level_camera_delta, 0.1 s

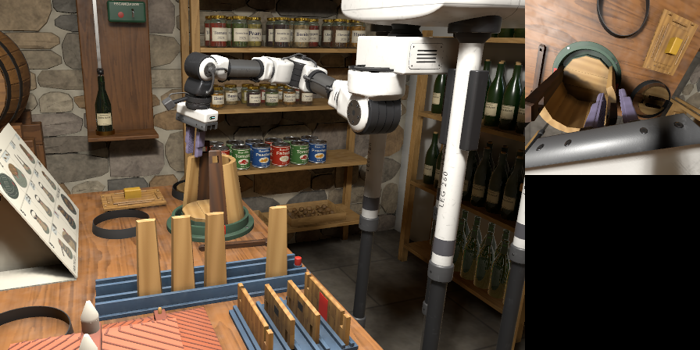R -179 305 1242, -11 99 9, -76 -14 63, 24. Base. Camera 502, 0 29 96, 100 -2 0

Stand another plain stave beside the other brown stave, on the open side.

R507456493500501500500
